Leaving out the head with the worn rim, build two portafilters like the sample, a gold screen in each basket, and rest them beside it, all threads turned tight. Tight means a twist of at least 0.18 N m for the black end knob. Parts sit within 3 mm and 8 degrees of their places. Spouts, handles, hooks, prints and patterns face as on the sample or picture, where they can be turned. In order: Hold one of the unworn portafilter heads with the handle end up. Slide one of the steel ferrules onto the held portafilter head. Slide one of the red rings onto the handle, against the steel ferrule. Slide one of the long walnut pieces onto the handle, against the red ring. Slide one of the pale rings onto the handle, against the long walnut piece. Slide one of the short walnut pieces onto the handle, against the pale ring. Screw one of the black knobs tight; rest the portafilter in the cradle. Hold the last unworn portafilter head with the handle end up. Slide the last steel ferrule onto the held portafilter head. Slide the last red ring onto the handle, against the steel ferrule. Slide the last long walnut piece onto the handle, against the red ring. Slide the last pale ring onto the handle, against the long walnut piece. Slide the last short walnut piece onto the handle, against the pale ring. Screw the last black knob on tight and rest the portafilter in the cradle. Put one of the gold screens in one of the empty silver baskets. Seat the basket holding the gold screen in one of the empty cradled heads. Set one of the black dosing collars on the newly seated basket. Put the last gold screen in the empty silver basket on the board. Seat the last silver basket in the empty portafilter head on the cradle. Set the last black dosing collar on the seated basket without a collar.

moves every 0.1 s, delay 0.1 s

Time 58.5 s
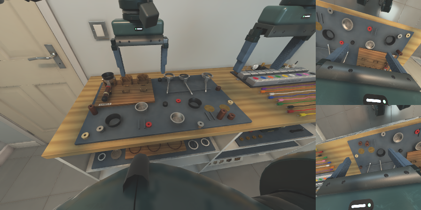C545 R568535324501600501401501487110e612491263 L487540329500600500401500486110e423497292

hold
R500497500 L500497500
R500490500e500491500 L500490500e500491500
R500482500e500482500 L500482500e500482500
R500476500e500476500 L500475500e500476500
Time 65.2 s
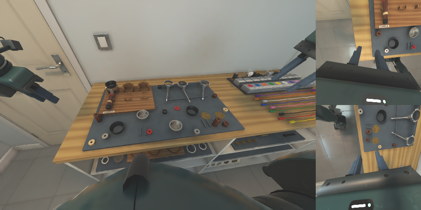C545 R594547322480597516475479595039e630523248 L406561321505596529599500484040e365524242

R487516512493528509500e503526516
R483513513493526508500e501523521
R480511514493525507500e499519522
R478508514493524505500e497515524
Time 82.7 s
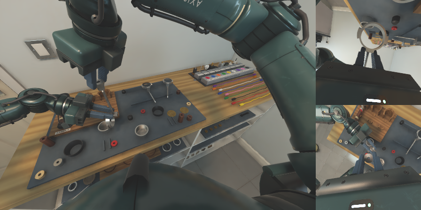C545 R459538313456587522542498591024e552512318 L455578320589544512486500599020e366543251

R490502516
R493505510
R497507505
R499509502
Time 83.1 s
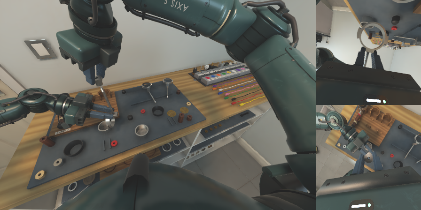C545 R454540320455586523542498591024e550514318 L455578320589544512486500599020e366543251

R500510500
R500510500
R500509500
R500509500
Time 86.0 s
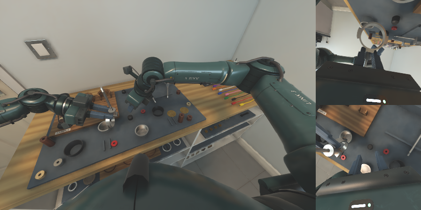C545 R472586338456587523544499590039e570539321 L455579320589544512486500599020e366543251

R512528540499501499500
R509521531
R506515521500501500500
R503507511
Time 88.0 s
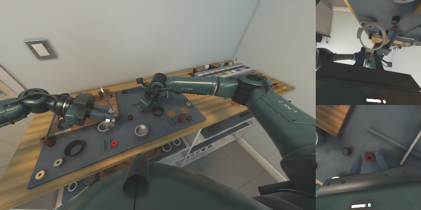C545 R477607354458588521546500589039e571551320 L455579320589544512486500599020e366543251

hold
R500502500
R500500500
R501500500500500501461
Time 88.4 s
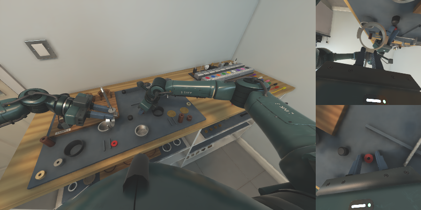C545 R477611354458588521546500589039e571553320 L455579320589544512486500599020e366543251

hold
R500500500
hold
hold
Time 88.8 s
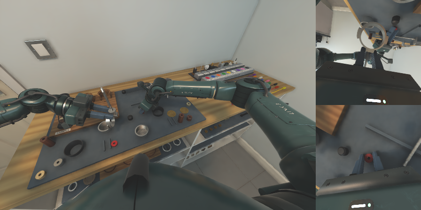C545 R477611354457588521546501589025e571553319 L455579320589544512486500599020e366543251

hold
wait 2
R500488499
R500474496
R500460489
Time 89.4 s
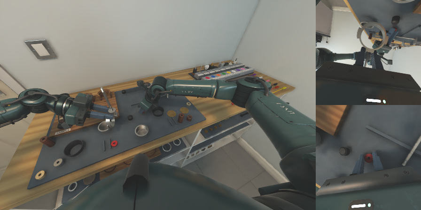C545 R477608354457588522546501589025e571552319 L455579320589544512486500599020e366543251

R500453481501500499500e504472502
R499451474501499499500
R499452470501499500500
R499454469
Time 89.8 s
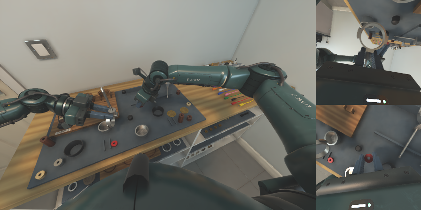C545 R477591347457588522545499589025e573542320 L455579320589544512486500599020e366543251

R499454470500499500500
R498453470
R498453469501499500500
R498454469501499500500
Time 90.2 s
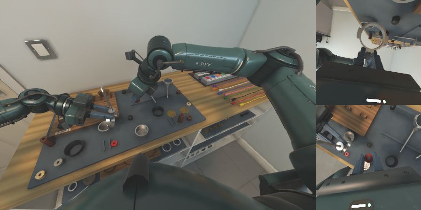C545 R476572334456587522545499590025e574532320 L455579320589544512486500599020e366543251

R498454469501499500500
R495454469
R489458469501499500500e483468495
R478469473
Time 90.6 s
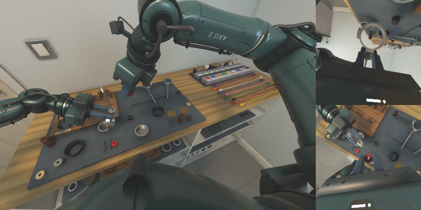C545 R474550320456587524544498590025e571521318 L455579320589544512486500599020e366543251

R469480477500499500500
R470490484500499500500
R477496491
R488500496
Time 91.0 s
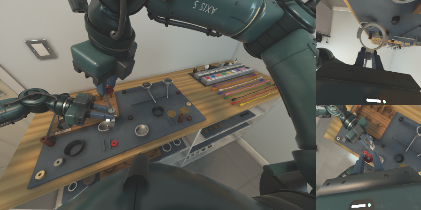C545 R463542311456587523542497591025e559511317 L455579320589544512486500599020e366543251

hold
hold
hold
hold
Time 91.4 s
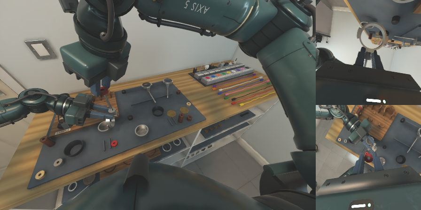C545 R460542311456586523542497591025e555511317 L455579320589544512486500599020e366543251

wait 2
R501500501
hold
R500500500
hold
R499500501
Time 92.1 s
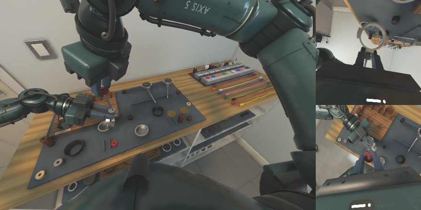C545 R461542311456587523542497591025e556511317 L455579320589544512486500599020e366543251

R495500507
R490500514
R486499519500500501500
R486499519
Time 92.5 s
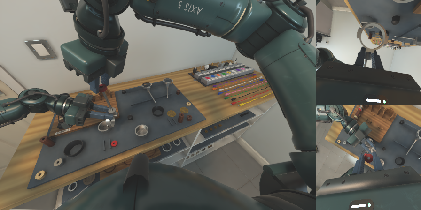C545 R458542315456587523542497591025e554511317 L455579320589544512486500599020e366543251

R490502514
R494505509
R497508504
R499509502
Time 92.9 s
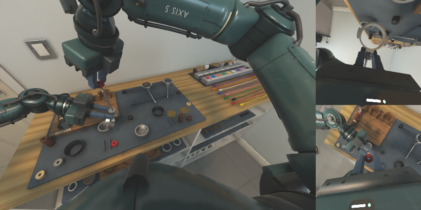C545 R454543320455586524542497591025e551513318 L455579320589544512486500599020e366543251

R500510500
R500509500
hold
R500502500
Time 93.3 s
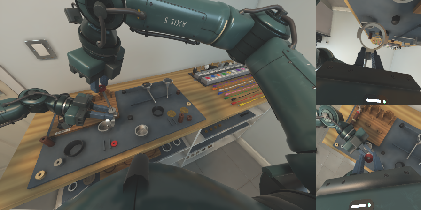C545 R454547321455586524542497591025e551515319 L455579320589544512486500599020e366543251

hold
hold
R500510500
R500522501
R500531501
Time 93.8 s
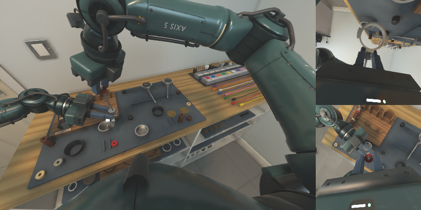C545 R454550321455586524542497591025e551516319 L455579320589544512486500599020e366543251

R501534502
R501533501
R500531502
R500524501
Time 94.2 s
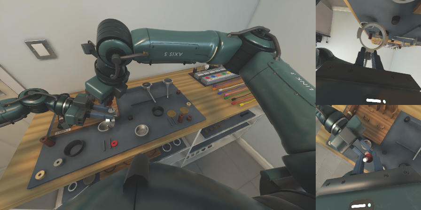C545 R454564321455586524542497591025e552522321 L455579320589544512486500599020e366543251

R500517501499500500514
R500509500
R500503500
hold
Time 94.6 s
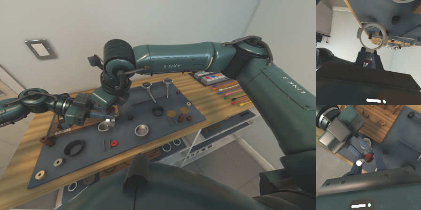C545 R454570322455586523542498591038e552527322 L455579320589544512486500599020e366543251

hold
hold
R512499495
R526498490
R540501491
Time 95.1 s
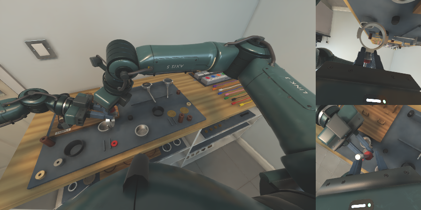C545 R457570320455586523542498591039e554527322 L455579320589544512486500599020e366543251

R548507498500501500500e548503495
R552514507e554507491
R551517514
R551519518499501499500
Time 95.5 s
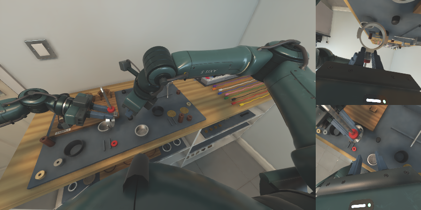C545 R477573320455586523543498590039e573528319 L455579320589544512486500599020e366543251

R550519519
R550519518499501499500
R549519518
R550519519499501499500
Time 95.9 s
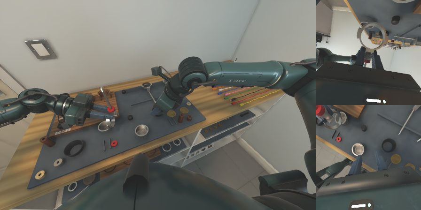C545 R498581328456587523544499590039e595535311 L455579320589544512486500599020e366543251

R549519519499501500500e538507467
R547518518499501500500
R543516516
R533513512499501499500
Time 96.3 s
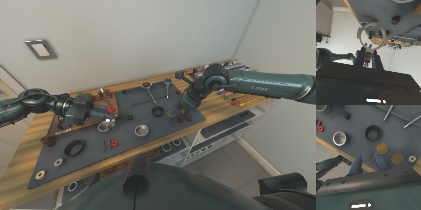C545 R519589335456587522545500589039e611539298 L455579320589544512486500599020e366543251

R522508509
R511504504
hold
R501500500
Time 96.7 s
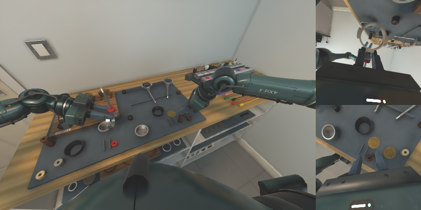C545 R527593338457588522546500589039e617541291 L455579320589544512486500599020e366543251

R500500500
R500502500
R499509499
R499517498
R500521498
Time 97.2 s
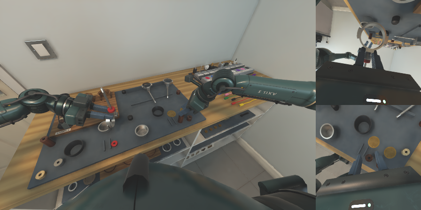C545 R527594338457588522546500589039e617541291 L455579320589544512486500599020e366543251

R500520500
R500516500
R500512500
hold
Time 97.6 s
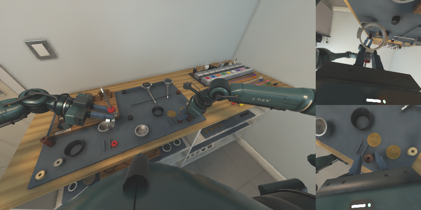C545 R527603338457588522546500589039e616544291 L455579320589544512486500599020e366543251

R500502500
hold
R500500500500500500461
hold
hold
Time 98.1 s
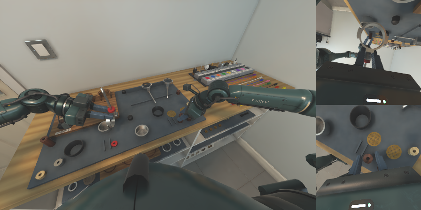C545 R527604338457588522546500589035e616545291 L455579320589544512486500599020e366543251

hold
hold
hold
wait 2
R498487499
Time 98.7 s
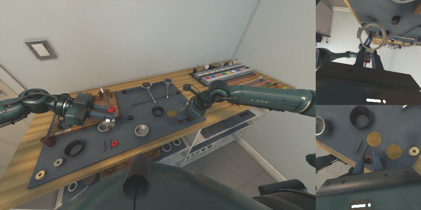C545 R527604338457588522546500589023e616545291 L455579320589544512486500599020e366543251

R496474498
R486463495e494485509
R476459492500499500500
R468458490
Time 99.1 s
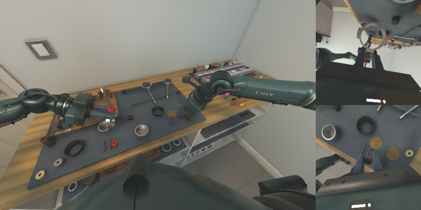C545 R523592336457587522546500589023e615541292 L455579320589544512486500599020e366543251

R464460489
R462462488501499500500
R462462488
R463462488
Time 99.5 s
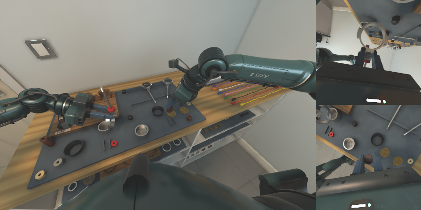C545 R508575332457587523544499590023e606534302 L455579320589544512486500599020e366543251

R463461488e466474520
R462461488501499501500e464473517
R462461488e463473514
R462462488e461473511
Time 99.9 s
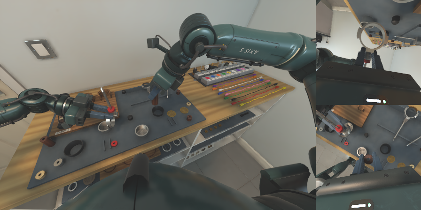C545 R492559327456587523544498590023e592524311 L455579320589544512486500599020e366543251

R462462488
R462462488501499500500
R461464488
R460471488501499501500
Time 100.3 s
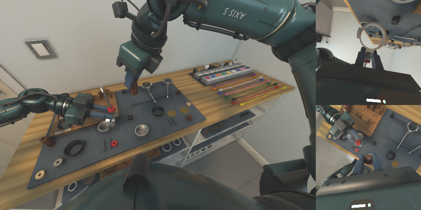C545 R476543322456587523543498590023e575513315 L455579320589544512486500599020e366543251

R461478489
R468486492
R477492495
R488497497
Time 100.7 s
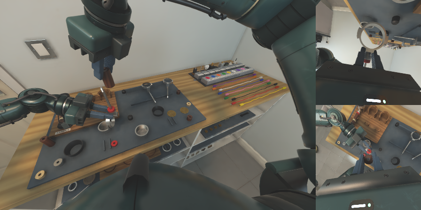C545 R461535319456586523543498590023e559505315 L455579320589544512486500599020e366543251

hold
hold
hold
R493501504
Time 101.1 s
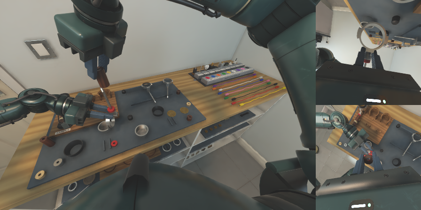C545 R459534318455586523543498590023e555504314 L455579320589544512486500599020e366543251

R486502507
R485504507
R490506505
R496508502
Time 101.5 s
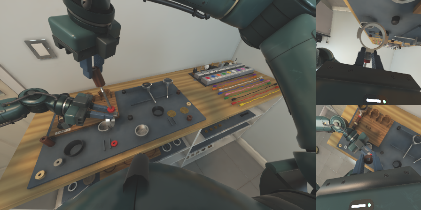C545 R454535321455586523543497590023e552505315 L455579320589544512486500599020e366543251

R499509501
R501509500
R501508500
R500506500499499500500
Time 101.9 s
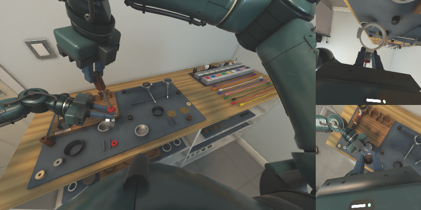C545 R454539321455586524543497590023e551507315 L455579320589544512486500599020e366543251

hold
hold
hold
R500509500
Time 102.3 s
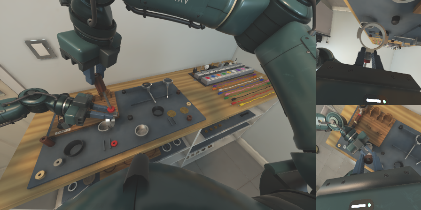C545 R454540321455586522542498591023e551508316 L455579320589544512486500599020e366543251

R500520500500501500500
R500528501
R500530501
R500531500501500500500
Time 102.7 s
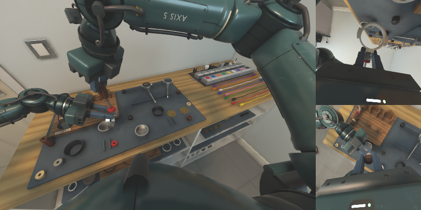C545 R453549321455586523543498590023e552511317 L455579320589544512486500599020e366543251

R500528500
R501521500
R501515500500501500516
R500507500
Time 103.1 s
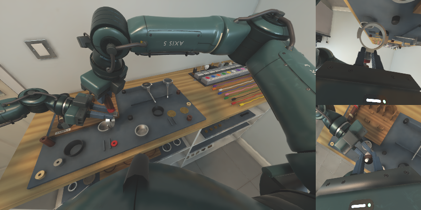C545 R453559321455586523542498590023e552516319 L455579320589544512486500599020e366543251

R500503500
hold
hold
hold
R511498495e511495499
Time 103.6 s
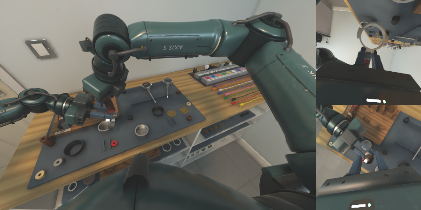C545 R454561321455586524543497590039e552517319 L455579320589544512486500599020e366543251

R524498491
R538502495500503500500
R545508503499508500500
R546514515499512500500
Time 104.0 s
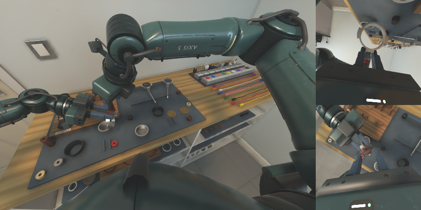C545 R462561319455586525545497589039e560516319 L455579320589544512486500599020e366543251

R544518524499515500500
R543521529499517499500
R543522530499517499500e534509491
R543521530500517500500
